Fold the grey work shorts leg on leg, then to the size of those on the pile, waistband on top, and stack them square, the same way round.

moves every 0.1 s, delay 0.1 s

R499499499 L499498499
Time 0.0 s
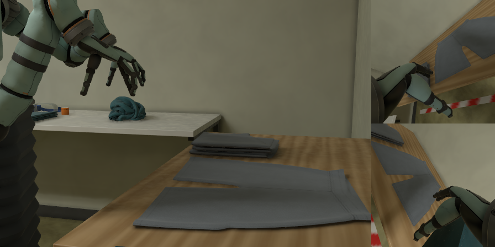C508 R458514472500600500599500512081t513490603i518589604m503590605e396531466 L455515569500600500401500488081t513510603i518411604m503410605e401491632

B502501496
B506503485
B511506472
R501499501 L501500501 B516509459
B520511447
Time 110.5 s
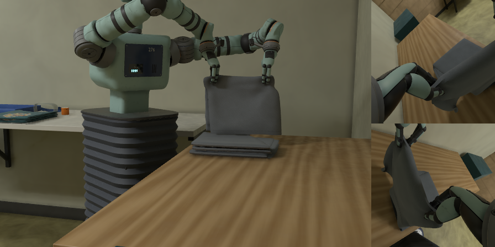C508 R528518668500596527523526406001t512527605i518541605m503541605e471447628 L577518656497596527516474595003t517475605i518459605m503461606e573478737

R493509480500502500500 L493509480
R493510480500502500500 L493510480499501500500
R493510480499502500500 L494510481499501500500
R493510482499503500500 L495510482499501499500
R493512483499503500500 L494511483499501499500
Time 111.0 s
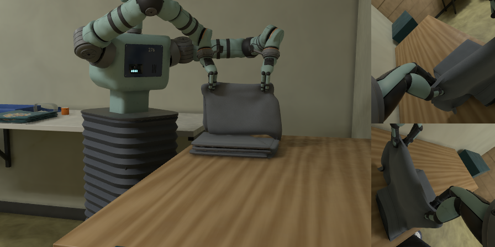C508 R526524658502597526519525405001t512527605i518541605m503541605e469448623 L574524646497596526518475595003t518475605i518459605m503461606e573482729

R493512483499502500500 L494511484499501500500
R493512483499502500500 L494511483499501500500
R493512483499503500500 L494512483499501499500
R493512483499503500500 L494513484499501500500
R494513484499503500500 L494513485498501500500
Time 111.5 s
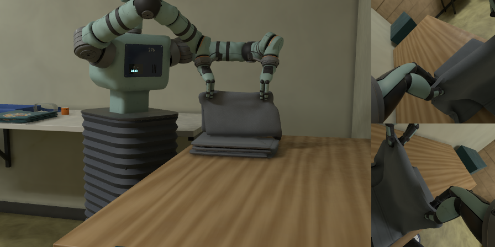C508 R523532649503597524514524404001t512527605i518541605m503541605e468451617 L572532637498597525520476595003t518475605i518459605m503461606e573487721

R494514485499503500500 L495513485
R494514485499502500500 L495513486499501500500
R494514484499502500500 L495514486499501500500
R494514485499503499500 L495514486
R494515486499503499500 L495514486499501499500
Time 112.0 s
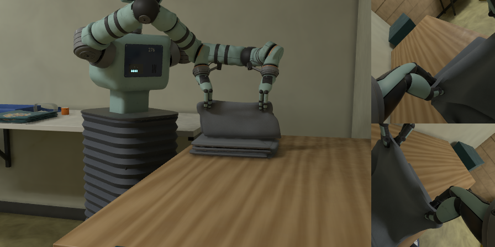C508 R521540640504597522509522403001t512527605i518541605m503541605e467455613 L570540628497597523522478595002t518475605i518459605m503461606e571493713

R494516486499502500500 L495515487
R494516486499503500500e499515490 L495515488498500500500
R495516487499503500500 L495515488498500500500
R495517488499502500500 L495516488
R494517489499502500500 L496517489i497525485
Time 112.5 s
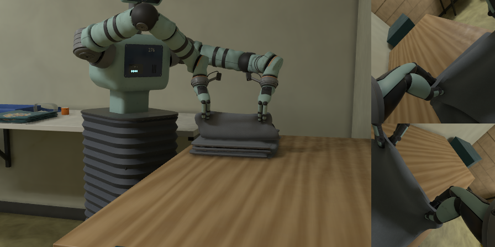C508 R519550633506598520504520402001t512527605i518541605m503541605e466462609 L568550621497598522523479595002t518475605i518458605m503462606e568499706

R495518489500502500500 L496517489499500499500
R495518489499502500500 L496516490
R495516490499502500500 L496516491499500500500
R496514492 L496514493
R496511494500501499500e501508499 L497511495
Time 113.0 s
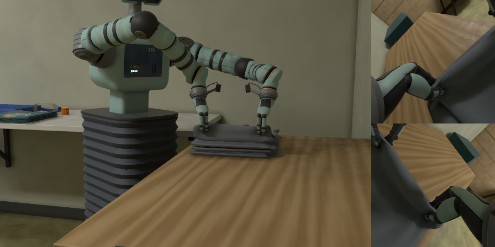C508 R517560627506598519500519402002t512527605i518541605m503541605e466468606 L566560615497598521523480595002t518475605i517458605m503462606e564505700

R497508496e502505501 L498507496
Re501502501 L499503499
R498501500 L499500500
hold
L499499501
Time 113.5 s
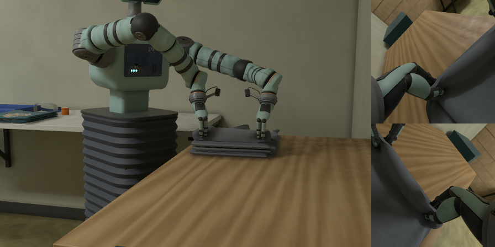C508 R517563625507598519499519402002t512527605i518541605m503541605e466470606 L565563613497598521523481595002t518475605i517458605m503462606e562507698

Rt506539480i496475485 Lt500460480i497524486
Rt504527489i498487493m501498497 L499499500499500500500t498472489i499512494m500502497
R498499499t501500499i500511501m500513500 Lt496498499i500488501m499479502
R498499499499500500500t501480500i500530501m500528501 L499498500t495518500i500470501m500470501
R498499499t501475500i500529499m500524500 Lt496523499i501475499m501470498
R498498499t500477499i499523498m500518499 L498498499t497522499i501478498m501482498
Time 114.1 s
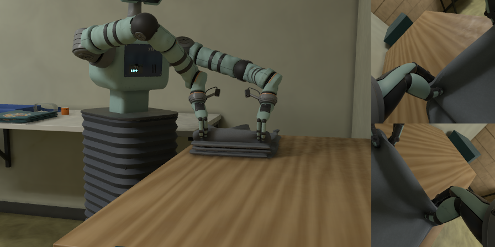C508 R517563625507598518499518402030t513519605i518561607m503561606e466470606 L566563613497598520523481595030t514481605i517439607m503438607e562507698

R498498498t500491499i499508498 L498497498499500500500t499509499i500491499
R498498498499500500500i500501500m500504500 L498497498t500502500i500497500m500498500
Rt500501500e501497502 L498498499
R499497499499500500500t500501500 L498497499499500500500
R499497498 L498497499
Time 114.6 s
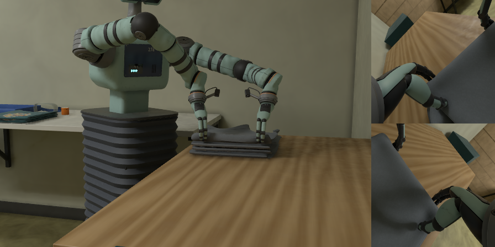C508 R516563624507598518499518402056t513504604i518574605m503573605e467469607 L565563612497598519523482596056t513495605i518426606m503426605e562507697

R498498498499499500500 L498497498499500500500
R498498498499499500500 L498498498498500500500
R498498498499499500500 L498498498
R498498498498499500500 L498497498499500500500
R498497498498499500500 L497497498499500500500
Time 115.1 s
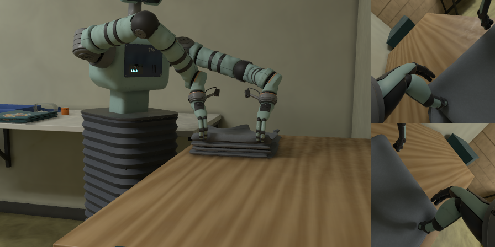C508 R516562623507599516500516401056t513505604i518573606m503574605e466468607 L565563611497599517523485596056t513495605i518426606m503426605e562508697

R498497498499498500500 L497496499499500500500
R498494498499497500500 L498494499498499500500
R498491498498496500500 L498490498
R498485498498496499500 L498485498498498501500
R498481499498495499500 L498481499498498501500
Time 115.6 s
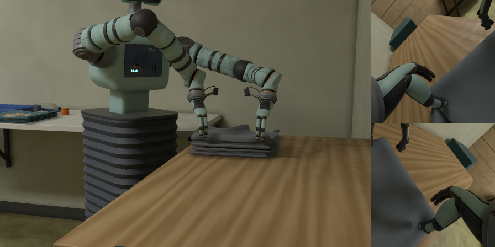C508 R516559621506599513506512401056t513505604i518573606m503574605e465465606 L565559610496599514522487597056t513495605i518426606m503426605e563506698

R498479500498494500500 L498478500498497500500
R499477501498494500500 L498476501498497500500e505487504
R500474503498493500500 L499475504498496500500
R500473506499492500500 L500473506499495500500
R500473507499492500500 L501472507499496501500
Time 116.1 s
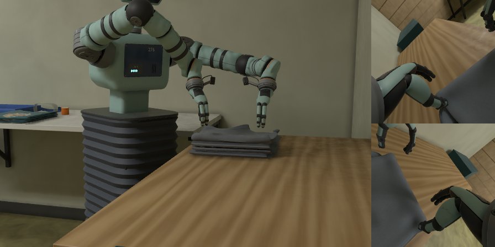C508 R516549622505599510517509402056t513505604i518573606m503574605e462457606 L565549610495599510517491598056t513495605i518426606m503426605e566501701

R501474507499493500500 L501473507499497501500
R501478506499495500500 L500478507499497500500
R500484505499497500500 L500484506
R499491503 L499491503500499500500
L499496500
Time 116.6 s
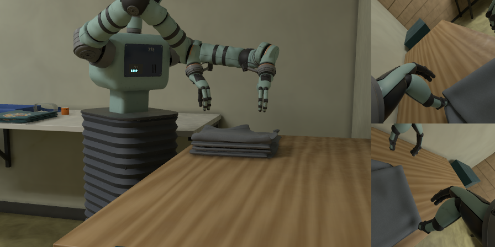C508 R517537625504600508528507404056t513505604i518573606m503574605e459449607 L566537613494600508511493599056t513495605i518426606m503426605e569495706

hold
hold
hold
L498498501
R499497500500498500500 L498498503500499500500t500495500i500505500m500506500
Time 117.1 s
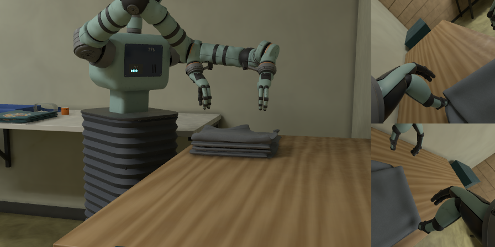C508 R517536625504600508528507404056t513505604i518573606m503574605e459449607 L566536613494600508510493599056t513495605i518426606m503426605e569494706

R499496500500496500500 L498497507500497500500t500489500i500510500m500511500
R498494499500493499500 L498495512499494500500t500489500i500511500m500512500
R498491499499490499500 L497494516499492499500t500489500i500512500m500512500
R499490499499488500500 L497493520500491499500t500490500i500512500m500511500
R499489498499487500500 L497492523500489499500t500490500i500506500m500505500
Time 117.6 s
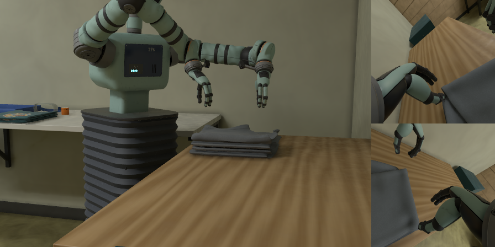C508 R517533625504600508540506409056t513505604i518573606m503574605e456448605 L565535619494600506500494600029t513482605i518440606m503441605e571493712

R499488497499486500500 L497492524500488499500t500496500i500505500m500504500
R499488497499485500500 L497492524500488499500t500500499m500501500
R499488497499485499500 L497492524500489499500t500494498i500507498m500504499
R499488498499485499500 L497492524500489499500t500498500i500501500m500501500
R498488498498485500500 L497492524500488500500t500495499i500503499m500502499
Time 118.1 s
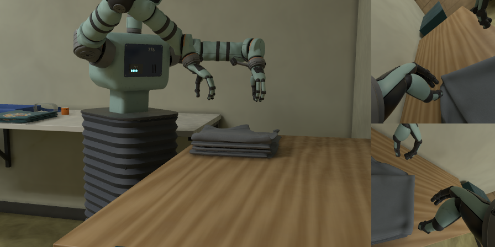C508 R517527623502600506564504423056t513505604i518573606m503574605e449448599 L565531633495600504477495597013t513474604i518450605m503447605e573488726

R499488498499486500500 L497493524500488500500t501491497i500505498m500503499
R499488498499486500500 L497493525500488499500t500501500i500498500m500499500
R499487497499485499500 L497492524500488499500m500499501
R499488497499485499500 L497492524501489499500
R499488498499486500500 L497492524501489499500
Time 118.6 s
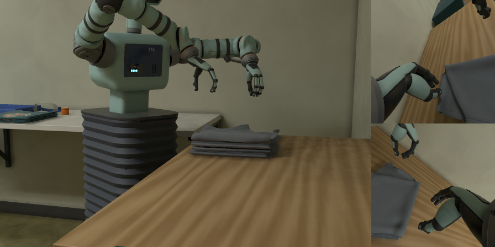C508 R517521622501600504583502444056t513505604i518573606m503574605e441449594 L564528646496600501455497589012t513472604i518448605m503448605e573482738

R499488498499486500500 L498492524500488499500t500501501
R499488498499485500500 L498492524500488499500
R499488498499485500500 L497492524500488499500
R499488498499485499500 L497492524500488499500
R498489498499486499500 L497492523500489499500
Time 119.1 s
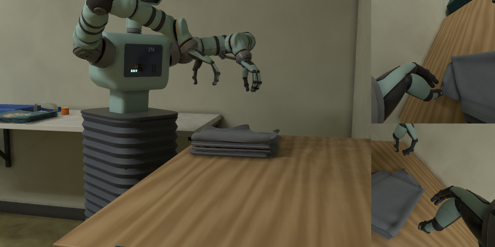C508 R518515621500600502595501470056t513505604i518573606m503574605e434451590 L563524659498600500436499577014t513474605i518447605m503448605e570475748

R498490498499488500500 L497493521500490499500
R499491498499490500500 L498494517501492499500
R499493499500492500500 L498495513501494499500
R499495499500495500500 L498496508500496500500
L499498503500498500500
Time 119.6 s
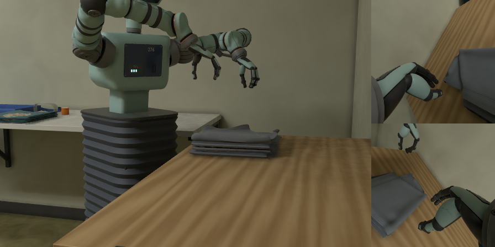C508 R518511620500600500599500489056t513505604i518573606m503574605e430452588 L563521669500600500425500566014t513474605i518447605m503448605e567470756

hold
hold
L498498500
hold
hold
L498498500
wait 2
R499508501t500504500i500498500m500497500 L497505499500499500500t500502500i500498500m500497500
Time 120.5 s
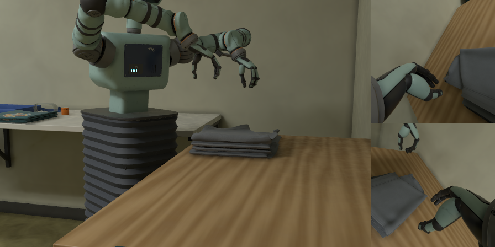C508 R518511620500600500599500490056t513505604i518573606m503574605e430452587 L563521669500600500424500565014t513474605i518447605m503448605e567470756

R499520503500501500500t500506500i500496500m500495500 L495513497500497500500t500508500i500492500m500492500
R499531503500502500500i500496500m500495500 L494521496500495500500t500513500i500487500m500487500
R500538503500502500500t500505500i500496500m500495500 L493527495500493500500
R500543504500503500500t500503500i500498500m500499500 L492530495500492500500
R499545504500503500500t501515498i500491499m500495499 L491532495500492500500
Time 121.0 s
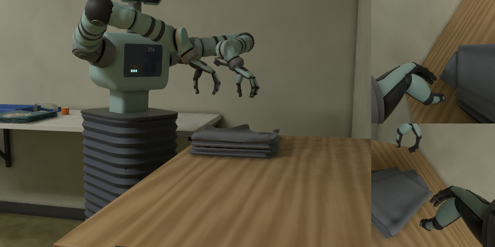C508 R518527621499600500599501487044t513511604i518568606m503567605e434459586 L560532667499600500419500558038t513486605i518435605m503435606e570476750

R498542504500503499500t500502500i500498500m500499500 L492530496500491499500
R498538504499503499500t500512498i500491499m500494499 L493528497500491499500
R499533503499503499500t499494501i500502500m500501500 L493527498500492500500e502519481
R499529502500503500500m500501500 L495525499500492500500
R499525501 L497522500500494500500
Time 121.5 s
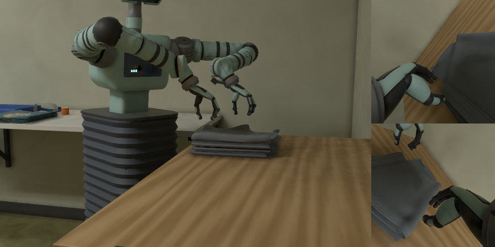C508 R518549623500600500598500481032t513519604i518562605m503564605e440476585 L557549665500600500410500544041t513487605i518434605m503434606e573488740

R499522500 L497520500
R498519500 L498518501
R498517500 L498517502
R498513500 L498514502
R498509500 L498511503
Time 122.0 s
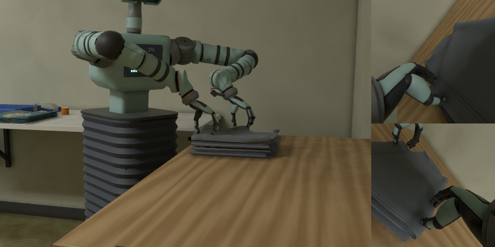C508 R518561622499600500598501480039t512513605i518565605m503565605e441487585 L556562666499600500409500541041t513487605i518434605m503434606e572497737

R499505499 L499507502
R499503499 L500504502
L499501501
hold
L499499500
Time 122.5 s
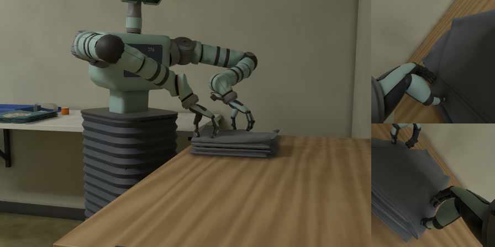C508 R518563622499600500598501480039t513513605i518565605m503565605e441489585 L556564666500600500409500541041t513487605i518434605m503434605e572499738

Rt501499500m500501501
hold
Li500501501
hold
R499499500500501500500 Li500501500
hold
Rt499499499
hold
R498495500t499499500m500501500 L499495500m500501499
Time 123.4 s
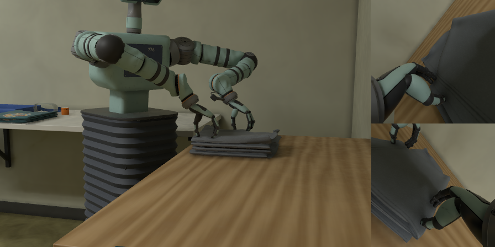C508 R518563622500600500598500480040t513513604i518565605m503565605e441489585 L557564666500600500409500541040t513487605i518435605m503434605e572499738

R498490501e501491500 L499489500
R499485502e503487501 L500484500
R500483504t500501500 L501481500m500499501
R500483507500499500500 L504483499500499500500
R500484511m500499500 L506487496
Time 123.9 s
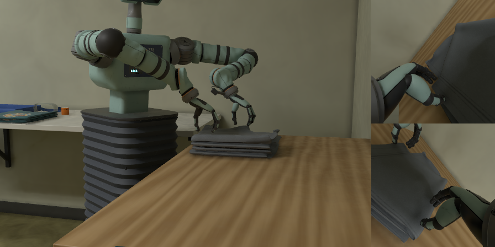C508 R518557623499600500598500480041t512512604i518565605m503566605e442484585 L558558666500600500409500540040t513487605i518435605m503434605e572495738

R502487521500498500500 L512491493501499501500
R504490532500497500500 L518493490501498502500
R506491541500496500500 L524495487501498503500
R507492548500496500500 L527496485501498503500
R508493551500496500500e533498525 L526496485501499502500
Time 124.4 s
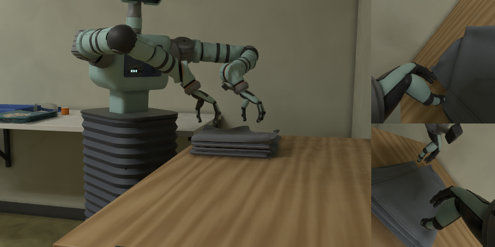C508 R522551642499600500599501486040t512513604i518565605m503565605e453481592 L569554660495600502407494537040t513487605i518435605m503434606e573491737

R507495549500497499500e531498526 L523496486501499502500
R506497542500497499500 L517498490500498502500
R505500536 L512501494500499501500
R504505531 L507505496
R504509528 L505510497
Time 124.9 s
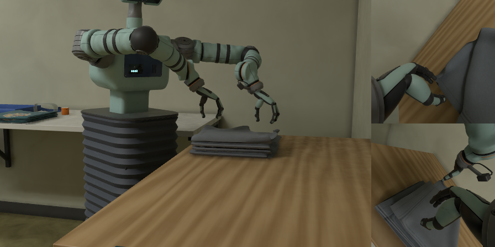C508 R526551663500600499599500490040t512513604i518565605m503565605e466481604 L578555655491600503407491535040t513487605i518435605m503434606e573492734

R503512522 L504512497
R502513515 L504512498
R501513509 L503511499
R500513506 L502509499
R499512503 L503508499e499504497
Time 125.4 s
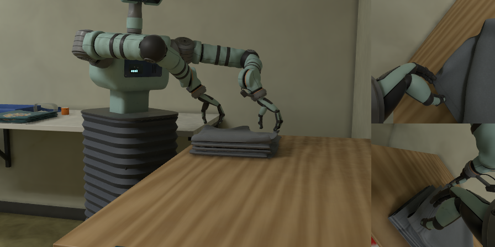C508 R528559673500600499599500490040t512513604i518565605m503565605e472487612 L581562653491600503407491535040t513487605i518435605m503434606e573496733

R499510502 L502507499e500501497
R499508501 L501505500e500502497
R498506501 L500503500i500499500e499505499
L500501500e499503499
hold
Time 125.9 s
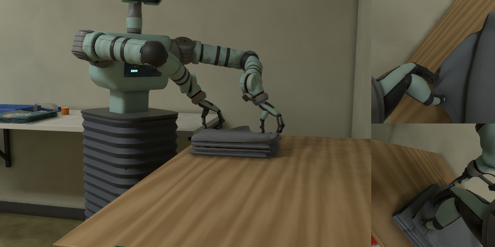C508 R528564673500600499599500490040t512513604i518565605m503565605e473492614 L583565653492600503407491536040t513487605i518435605m503434606e572497732

R499499500
hold
Li500498500
hold
Rm500501499
hold
Rm500501500 Li500497501
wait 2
R499499499
hold
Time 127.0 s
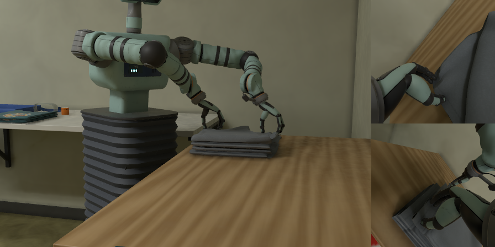C508 R528564673500600499599500490040t512513604i518565605m503566605e472492614 L583565653492600503407492536040t513487605i518435606m503434606e572497732

Rm500499500
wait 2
R499495500 L499495500
R499491500 L498489499i500497500
R499486499 L497483498
R498482499 L497479497i500501500
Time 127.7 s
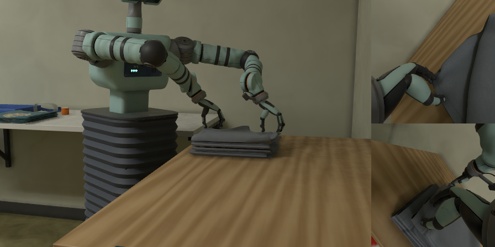C508 R528562673500600500599500490039t512513604i518565605m504565605e472491614 L583564653492600503407491535041t513487605i518433606m503434606e573496732

R497480498m500501500 L496480495
R495479496 L493484492500500499500i500502500
R494479492 L488488483499501498500
R492479487500501500500 L484491473499502498500
R489480482 L479492463499502497500
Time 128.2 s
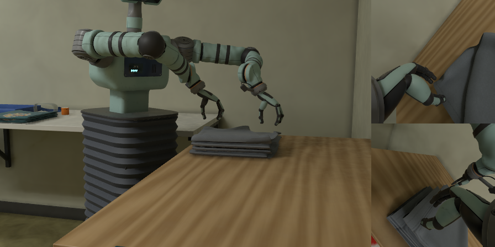C508 R527552671500600500599500490040t512513604i518565605m504566605e471484610 L580555648493600502407493536041t513487605i518434606m503434606e573493728

R488480479500501500500e486480483 L476493457499501497500
R486479476500502501500e482480480 L476494456499502497500
R485479475e479484479 L478495459498502497500
R486478474500501500500e476483479 L482497466498501497500
R486477472500502500500 L486500472499501498500
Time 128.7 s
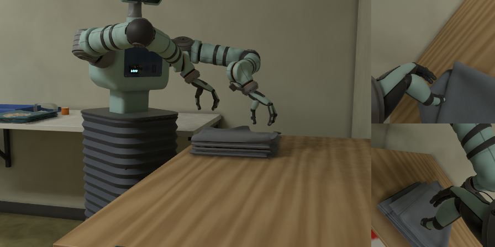C508 R520541659500600500599500487040t512513604i518565605m504566605e462474600 L569552626498600501408498539041t513487605i518434606m503434606e569497706

R485475468 L489503476
R484474465500502501500 L491507479
R484476464 L493509484
R485478465500502500500 L495510490
R487480468 L497510495
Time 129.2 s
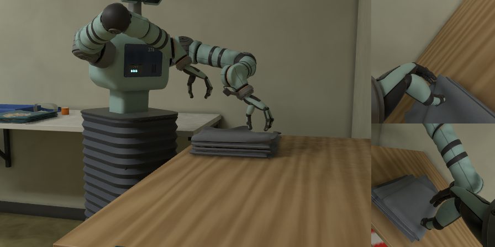C508 R512529641500600500599500484040t512513604i518565605m504566605e443464589 L563556613500600501408499540041t513487605i518434606m503434606e562500694

R488482472 L498510498
R490485476499501501500 L499509500
R492488480 L499508501
R494491485500501500500 L499507501
R496494490 L499504500
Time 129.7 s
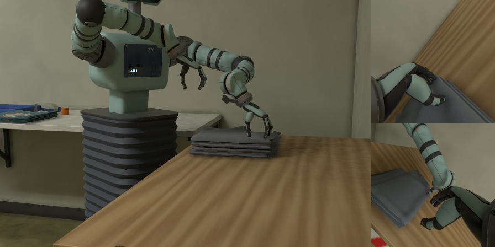C508 R506520625500600500598500482040t512513604i518565605m504566605e427460584 L562562611500600500408500540041t513487605i518434606m503434606e560504692

R498496496 L499502501
hold
L500499501
Lt500499500
hold
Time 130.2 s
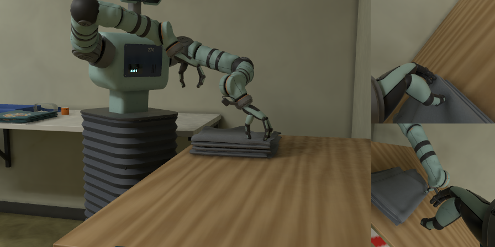C508 R505518623500600500598500482040t512513604i518565605m504566605e424459583 L562563611500600500408500540041t513487605i518434606m503434606e560505692

Lm500501499
hold
Lt500499499
hold
hold
Lm500500501
R500499501
hold
Lt500500501
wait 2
R499497500t500494500i500506500m500505500 L499491502t500505500i500495499m500494499
R499496500t500488500i500512500m500511500 L499483503t500512500i500489500m500486499e504489501
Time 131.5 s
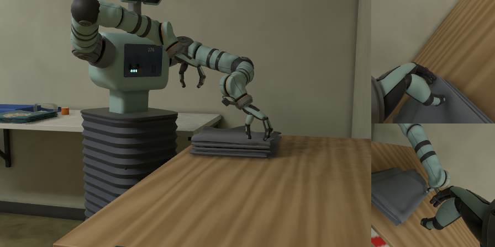C508 R506519623500600500598500482040t512513604i518565605m503566605e424459583 L562563611500600500408500540041t513487605i518434606m503434606e560505692

R499494499t500484500i500516500m500516500 L500475504t500518500i500485500m500484500
R499493497t500483499i500516499m500517500 L500468506t500518499i500486500m500484500
R499492497t500487499i500511499m500513500 L499464508500502500500t500512498i500490499m500488500
R499491497i500507499 L499464511500505500500i500492499
R500491497 L499464515500505500500
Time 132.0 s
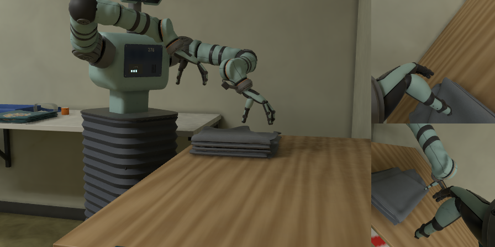C508 R505516621500600500598500482081t512491604i518587604m503588605e422458583 L563548614500600500409500542081t512509604i518414605m503412605e564497695

R501492497 L498465518501505500500
R501492496 L497465521501506500500
R500492496 L496466524500505500500
R500492496 L495467527500505501500
R501492496 L494468530501505501500
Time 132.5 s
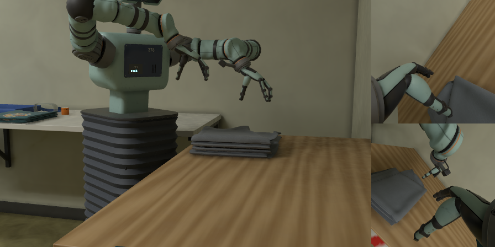C508 R506512618500600500598500482081t512490603i518589604m503589605e421457583 L561529625500600499414501551081t512510603i518413605m503411605e569486705

R501492497 L494469533501505500500
R501492497 L493470536501506500500
R502492496 L492472539501506501500
R502493496 L492475541501505501500
R502494497 L492478541501504500500
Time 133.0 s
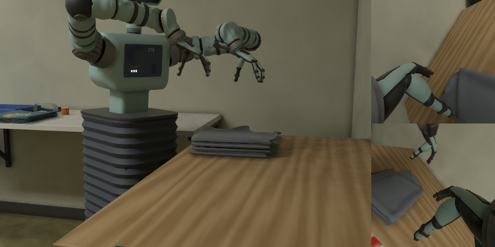C508 R507508616500600500598500482081t512490603i518589604m503589605e420455584 L558514644500600499420501560081t512510603i518413605m503411605e573475724

R501494497 L492481538501504500500
R501495498 L494485530501504501500
R501496498 L495490522
R500497499 L497494512501501500500
hold
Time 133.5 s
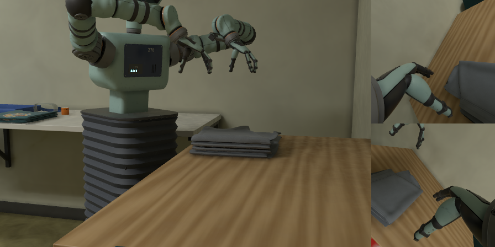C508 R509506614500600500598500482081t512490603i518589604m503589605e420455584 L555506661500600500424501565081t512510603i518413605m503411605e570467744

hold
hold
hold
hold
R498498501 L499499501
hold
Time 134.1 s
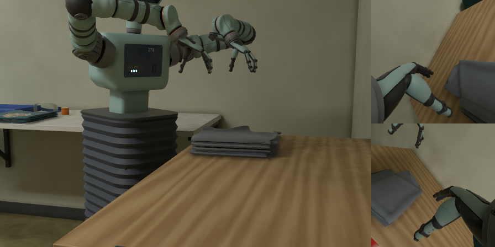C508 R509506614500600500598500482081t512490603i518589604m503589605e420455584 L555506661500600500424500565081t512510603i518413605m503411605e570467744

R498499500
L499498501
hold
hold
hold
hold
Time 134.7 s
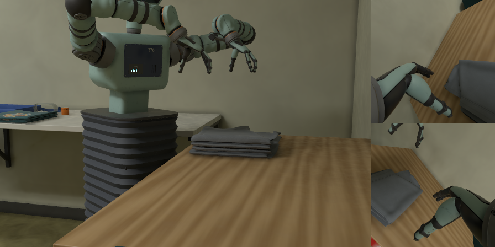C508 R508506614500600500598500482081t512490603i518589604m503589605e419455584 L555506661500600500424500565081t512510603i518413605m503411605e570467744

hold
hold
hold
hold
